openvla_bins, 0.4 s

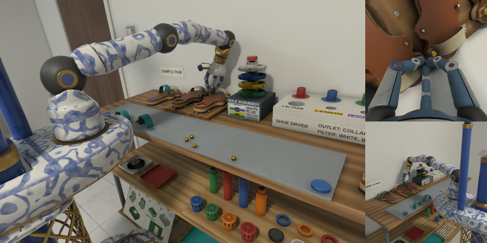R 143 -165 1089, -18 75 64, 21 -60 77, 7, tips 0 -13 146, 9 5 145, -10 6 145. Base. Camera 370, -10 -91 -40

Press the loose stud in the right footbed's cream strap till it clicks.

126 125 127 128 128 128 11 128 128 128 128 128 128 128 128 128 128 128 128
